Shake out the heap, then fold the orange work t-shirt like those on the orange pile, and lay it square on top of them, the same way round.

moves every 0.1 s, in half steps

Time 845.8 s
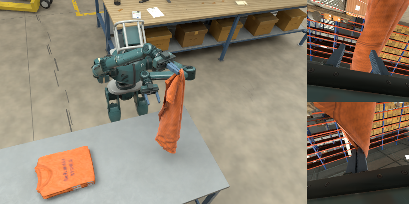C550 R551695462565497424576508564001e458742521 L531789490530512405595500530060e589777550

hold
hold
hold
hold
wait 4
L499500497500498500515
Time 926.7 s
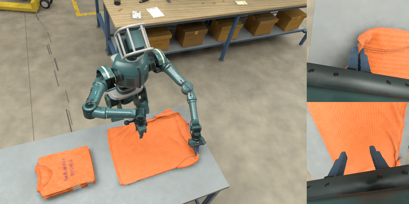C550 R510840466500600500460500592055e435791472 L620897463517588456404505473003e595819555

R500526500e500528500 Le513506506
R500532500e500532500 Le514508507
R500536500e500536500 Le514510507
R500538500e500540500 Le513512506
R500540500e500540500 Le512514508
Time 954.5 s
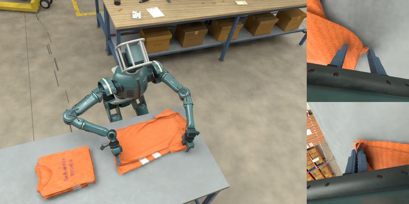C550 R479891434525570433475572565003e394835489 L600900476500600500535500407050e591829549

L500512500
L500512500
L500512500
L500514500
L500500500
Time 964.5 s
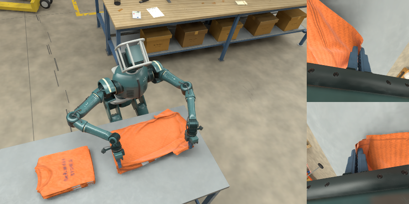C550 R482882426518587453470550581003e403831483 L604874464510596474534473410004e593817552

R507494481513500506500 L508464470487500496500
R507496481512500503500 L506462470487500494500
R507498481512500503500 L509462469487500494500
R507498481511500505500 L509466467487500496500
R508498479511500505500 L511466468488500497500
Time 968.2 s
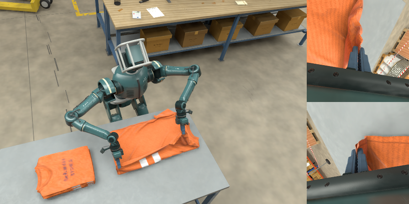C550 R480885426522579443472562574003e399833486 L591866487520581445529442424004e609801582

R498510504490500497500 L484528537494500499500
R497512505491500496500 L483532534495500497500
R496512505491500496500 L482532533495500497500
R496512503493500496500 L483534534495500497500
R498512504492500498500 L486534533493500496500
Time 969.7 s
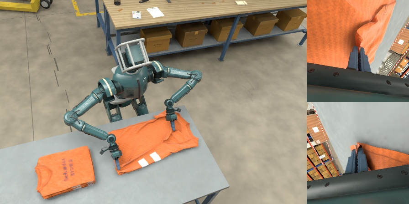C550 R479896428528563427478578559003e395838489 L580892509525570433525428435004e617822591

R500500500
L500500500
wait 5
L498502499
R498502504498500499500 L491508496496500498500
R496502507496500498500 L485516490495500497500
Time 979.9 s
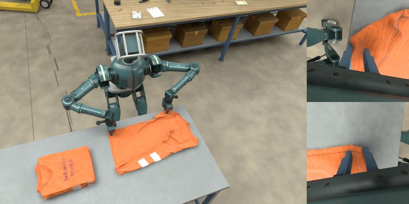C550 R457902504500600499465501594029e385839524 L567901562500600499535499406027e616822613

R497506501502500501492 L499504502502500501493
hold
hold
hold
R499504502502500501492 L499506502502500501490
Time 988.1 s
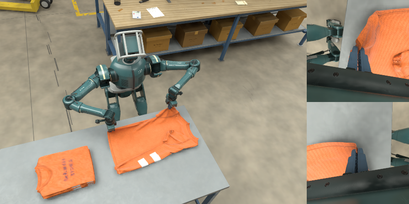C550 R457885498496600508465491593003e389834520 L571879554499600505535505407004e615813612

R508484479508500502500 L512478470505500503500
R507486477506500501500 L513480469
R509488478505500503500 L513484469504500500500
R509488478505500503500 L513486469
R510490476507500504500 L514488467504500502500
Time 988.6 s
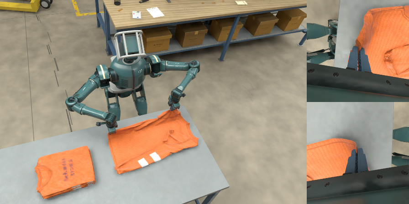C550 R460881492494599514465485593003e395833516 L575874546497600509535510407004e613811606

R508494475505500503500 L513490469504500502500
R505496485 L508494479
hold
R500500500500500500500
hold
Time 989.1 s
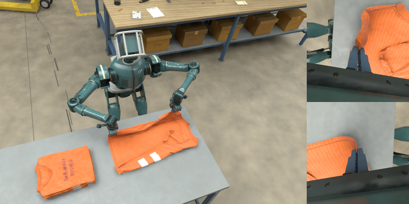C550 R461880489493598516466482592003e398833515 L576872542496599511535512407004e612810602

hold
L500500500502500501500
hold
hold
hold
hold
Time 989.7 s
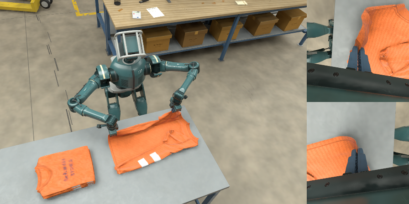C550 R461880489493598517466482592003e398833515 L577872542496599512535512407004e612810602

R503500488504500502500 L507500486502500501500
R509500478508500502500 L514500471504500502500e490494475
R511502472508500502500 L516502463505500503500e485494466
R510504474505500503500 L516502463505502503500
R510504476507500504500 L515504465505502503500
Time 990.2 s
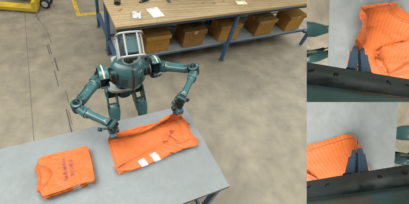C550 R462881485492597521466477591003e404833512 L579872536494599515535516408004e609810596

R510506474508500502500 L515504465506500501500
R512508475508500502500 L513506464506500501500
R510510476505500503500 L513506464505500503500
R510510476505500503500 L515512465505500503500
R510514476505500503500 L514516467505500503500
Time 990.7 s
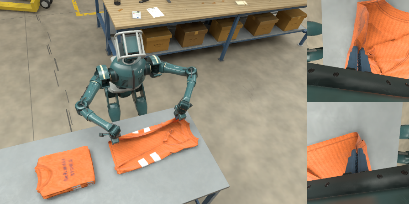C550 R465882478490596528467471590003e412834509 L583874527492598520534522409004e605812586

R511516478505500503500 L512522470506500501500
R510518480504498502500 L511524472504500500500
R509518482504498502500 L510526474504500502500
R506518483505500503500 L510526474505500503500
R506518483505500503500 L509528473
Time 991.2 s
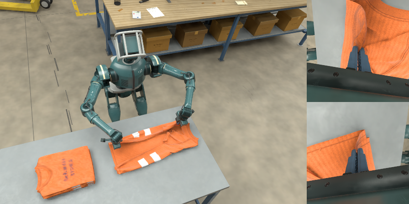C550 R468887472488594533467465588003e421836507 L586880518490596526534528410004e600816578

R507520486505500503500 L508530475504500500500
R506522487504500502500 L509532478504500502500
R505524489504500502500 L507534481504500502500
R504524491505500503500 L506536483
R504522493505500503500 L505532485503502499500
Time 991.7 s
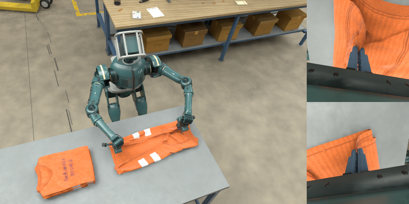C550 R469893469486592537467460586003e429838507 L588889513489595529533531411004e595823570

R503512495 L505520489
R501504498 L502508496502500501500
hold
hold
hold
hold
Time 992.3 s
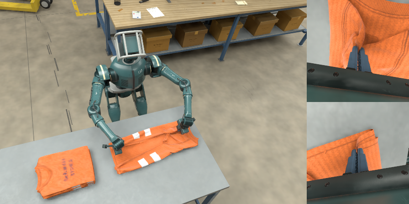C550 R470895468485591538468459585003e431839507 L589891511489595530533532411004e593825568

R500508496503500499500 L499506497
R501516494504500500500 L501514494
R502520492504500502500 L502520492
R502518492504500502500 L501518494502500501500
R501510494 L500510496
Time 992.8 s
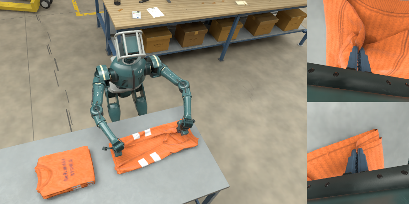C550 R470898467485590541468456584003e437841507 L589895510488594531533533411004e591827566

hold
L500500500
hold
R500500500500500500519 L500500500500500500518
L500500500
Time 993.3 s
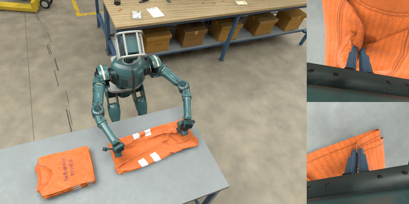C550 R470898467485590541468456584008e438841507 L589895510488594531533533412013e591828566

hold
hold
hold
hold
R508482479488500497522 L507482481491500496522
R515462460478498494500 L515462465481502493500
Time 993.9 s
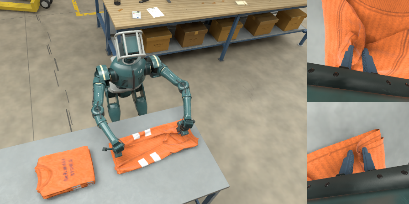C550 R470898465486591539468459585022e437840507 L590894508489595529533531411025e591827566

R513450469478488489500 L513452469480512495500
R512454490483478489500 L510456480486524497500
R512454503487472489500 L504460487489530499500e502470505
R517454511487470489500 L503460488489530499500
R524454519487468489500 L503462490489530499500
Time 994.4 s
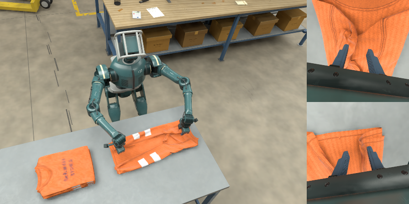C550 R474886462489597523451475583043e430833506 L592883503495598518518518403044e592819568

R527456527489470490500 L501464489488530501500
R530458535489470490500 L498466490488530501500
R533460543490472488500 L498468490489530499500
R531462551490474488500 L497470492489528499500
R528466556491476491500 L496476494491524500500
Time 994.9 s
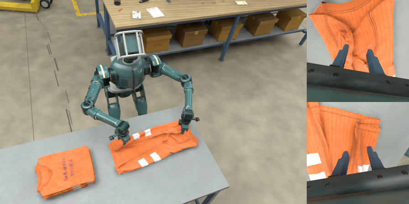C550 R482874472495600508427490567044e422828507 L592874500500600508488507401044e594815571

R527470560492478494500e483482503 L496480494491522500500
R526474561492480494500 L494484495491520500500
R523478562495482493500 L495486496493518501500
R519480561496484494500 L495488496496516500500
R512488539497490496500 L497492496496510500500
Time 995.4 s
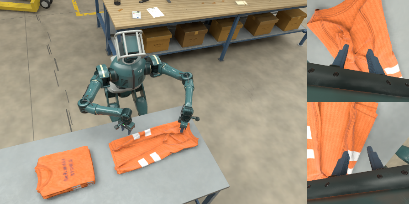C550 R488867488500600500416499554044e417825508 L590869499500600501471501404044e596813573

hold
hold
hold
B502502500
B505507501
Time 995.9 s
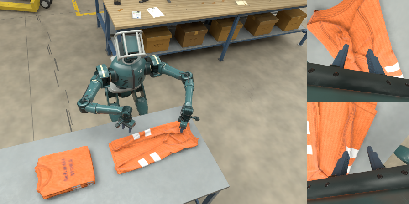C550 R489867490500600500415500552044e417825508 L590869499500600499469500405044e596812574

B509514502
B512521503
B516527503
B519531503
B520534504
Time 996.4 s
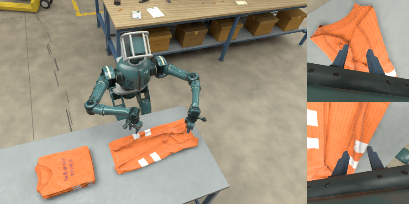C550 R503867487500600500414500551044e431825505 L605869497500600499470500404044e610812572

B520534504
B519533504
B518530503
R500500500 B515525503
B511518502
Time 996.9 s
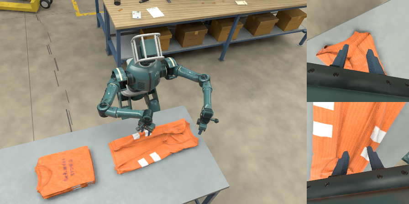C550 R524867484500600500414500550044e451825501 L625869496500600500472500404044e629812571

B506511501
hold
hold
hold
hold
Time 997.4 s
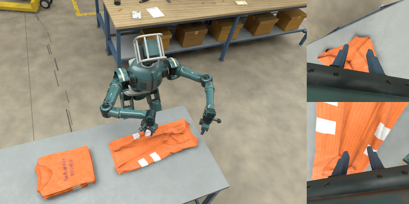C550 R527867484500600500413500550044e455825501 L628869496500600500472500404044e632812571

hold
R526502528498490499500 L497504492500508500500
R552504554496478500500 L494506486500518500500
R567506568496472500500 L493510483500522500500
R566508566496474500500 L494510484500522500500
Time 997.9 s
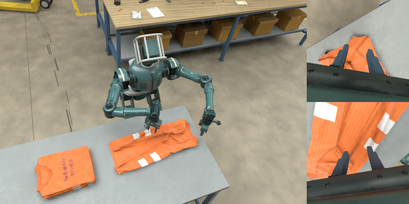C550 R536867493500600497408501539044e462825500 L627870493500600500462500407044e631814568

R566512566496474500500 L494512486500522500500
R567514564496474500500 L494514486500522500500
R570514563496472500500 L495514487500522500500
R570516561496472498500 L495516488500522500500
R570518557496472498500 L494518490500522500500
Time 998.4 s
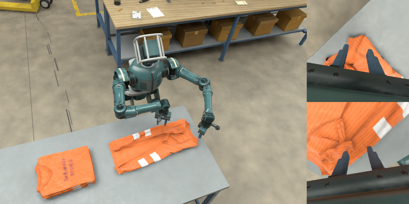C550 R554871510501600493401502515044e480826500 L626874490500600500444500417044e628816565

R571520555496474498500 L495518493500522500500
R573520556496472500500 L495518493500522500500
R574520554494472499500 L495520496500524500500
R576522550493474496500 L495522497498526499500
R577526548494476495500 L495522497496526498500
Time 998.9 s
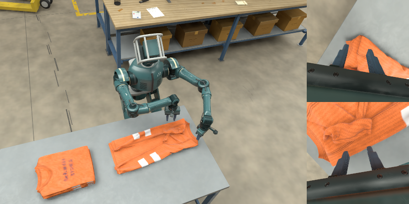C550 R573876524504599489401503490044e500827505 L625879488500600500428500431044e627819563

R577530548494478495500 L496524498496526498500
R576532546492478494500 L496528498496526498500
R576534544492478494500 L496530498496526498500
R576536541492478494500 L496530498496526498500
R576540539492478494500 L498532499498526499500
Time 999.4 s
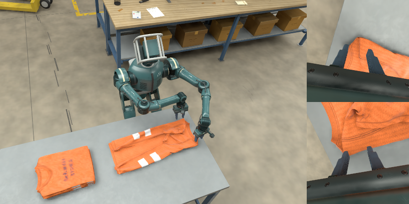C550 R593885536511598484405506470044e518830516 L623886488501600497413500450044e628823564

R572538535494478495500 L500530500498524499500
R545524522495486496500 L500520500498516499500
R516508508
L498500499
hold
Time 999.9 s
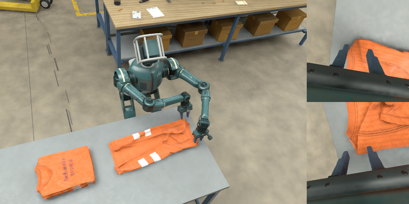C550 R603890541515597482408507460044e525833523 L623891488502600495408500461044e629825564

hold
hold
hold
R499500502 L497500501
hold
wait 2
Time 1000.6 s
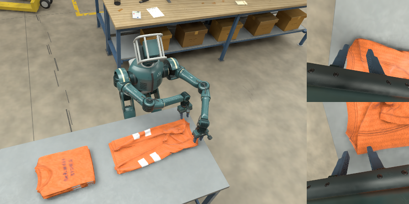C550 R603890541515597482408507461044e525833523 L623890488502600495408500460044e629825564

R499518502 L503518499
R501538503 L503536499
R503548504 L503548499
R503542504502500501500 L504544497
R501526503 L504528497
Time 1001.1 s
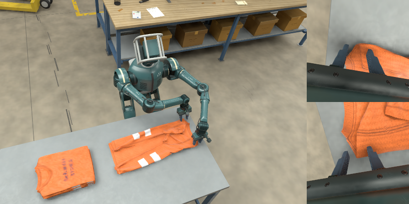C550 R603899542515597483408507461044e526837524 L624899487501600496408500460044e628829563

hold
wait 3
R500502500 L500502500
R501504498 L500504500
R501506498 L500508500
R503506499 L500508500
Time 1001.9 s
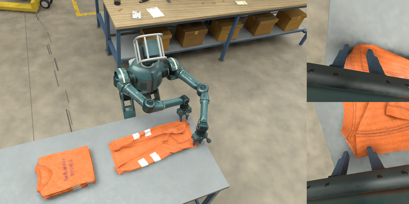C550 R603900542515597483408507461044e526838524 L624900487502600495408500460044e628830563

L500508500
R501506498 L502510501
hold
hold
R501506498500500500500 L500508500
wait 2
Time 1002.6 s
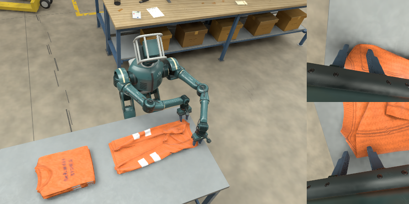C550 R603900542514597482408506461043e526838524 L624901487501600495408499460044e628831563

R501506498500500500493 L502508501501500498493
hold
L502508501
hold
R502506501501500498493 L504508502501500498490
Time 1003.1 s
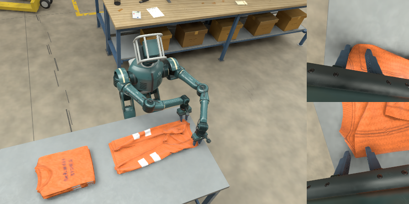C550 R603900542514597482408506461033e526838524 L624901487501600495408499461033e628830563

L504508502501500498490
L504510502
hold
R502506501501500498493 L503508504502498501493
hold
R502506501502500501497 L504510502503500499490
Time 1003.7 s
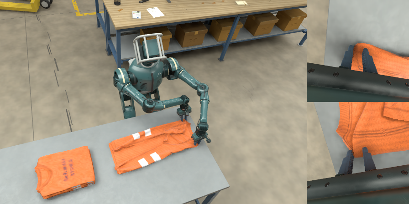C550 R603900542515597482408507461023e526838524 L624901487501600495408499460022e628830563

hold
R502504501500500500493 L502510501501500498500
R503506499
L504508502
hold
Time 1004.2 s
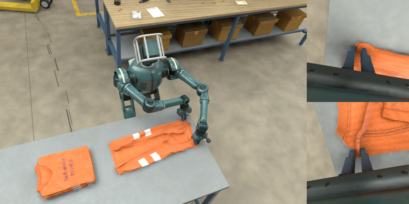C550 R603900542514597482408506461014e526838524 L624901487502600495408499460015e628830563

R502506501503500499493 L504510502502500501493
hold
hold
L501508503501500498500
hold
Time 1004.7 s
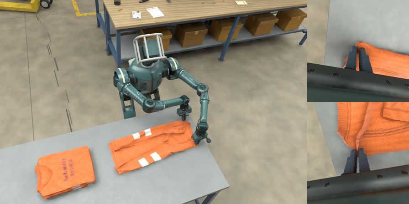C550 R603900542515597482408507461007e526838524 L624901487502600495408499460008e628830563

L502510501
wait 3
L501508503
hold
hold
L502510501
hold
hold
R501508498
L501508503
R501506498
hold
L502510501
hold
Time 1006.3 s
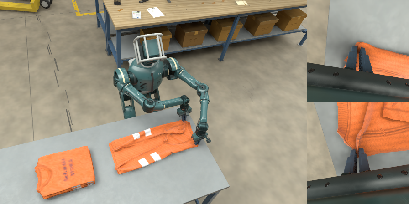C550 R603900542515597483408507461007e526838524 L624901487502600495408500460008e628830563

hold
hold
L501508503
hold
L502510501
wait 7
L502508501
hold
hold
hold
hold
L501510503
hold
hold
hold
hold
hold
hold
L502508501
hold
L500510500
hold
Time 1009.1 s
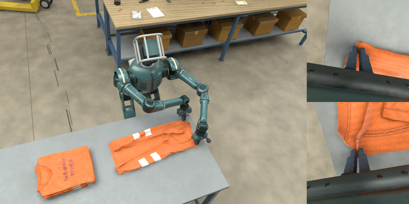C550 R603900542515597483408507461007e526838524 L624901487502600495408500460008e628830563

hold
hold
L501508503
hold
L502510501
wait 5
R498492499501498498500 L499494502502500496500
R495476497504498497500 L497478501503500495500
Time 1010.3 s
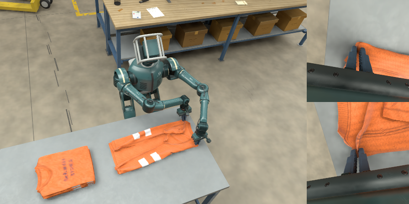C550 R603900542515597483409507460006e526838524 L624900487503600495408500460007e628830563

R492466494504500495495 L493468496504500493500
R489462495505500494500 L491464496502500492495
R487464496506500492500 L489464495503500490500
R487466496509498491500 L489466495502500487500
R483468494509498491500 L486468493503500486500
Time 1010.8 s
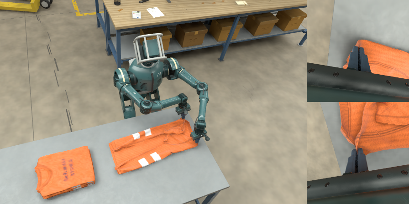C550 R600891541521597488409515460003e519834518 L622891486511599497409509460003e625825561

R482470491509500491500 L484468492503502486500
R480472490507500490500 L482470491501502485500
R480472490509498491500 L479472492501500485500
R478472491510498489500 L479474492501500485500
R478474491510500489500 L478474489502502483500
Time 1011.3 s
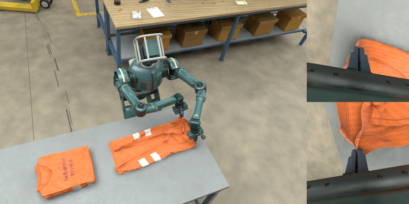C550 R595883538530595496412526461003e510833510 L617883484524597498411522461003e620819557

R476478490509500486500 L477476489503502484500
R474478490509498486500 L477476489502500483500
R472480489511498487500 L477478489502500483500
R474482490510498489500 L476482490501502485500
R483490494 L484490492
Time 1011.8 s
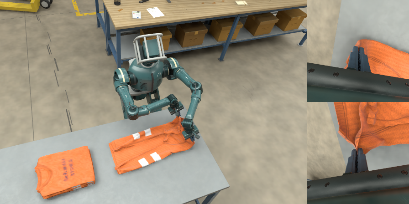C550 R588877535541591504416539463003e497835504 L610877481538592499414535462003e611816552

R494496499 L495496497
hold
hold
hold
L500500500501500498500
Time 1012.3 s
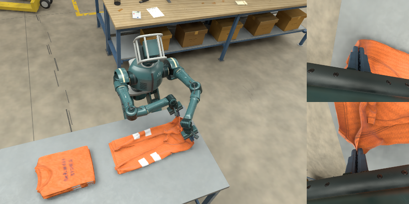C550 R587876535541591505416540463003e496835504 L610877481539592499415536463003e610816552

L500500500
hold
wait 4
B500498500
hold
B500496500
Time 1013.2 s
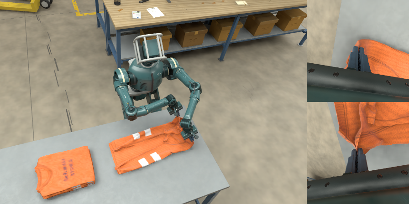C550 R587876535541591505416540463003e495835504 L609877481540592499415537463003e609816552

B500496500
B500495500
B500494500
B500492500
B500491500
